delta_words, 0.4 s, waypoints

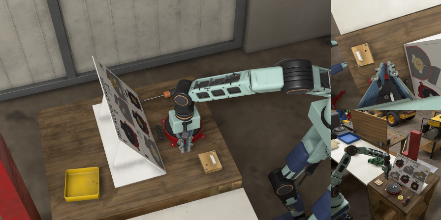R 21 1362 1037, 0 100 0, -96 0 -27, 9. Base. Camera 1434, -3 75 67, 100 4 0

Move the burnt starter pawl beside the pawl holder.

R down 34 tipaway 0 open 13 B500500500
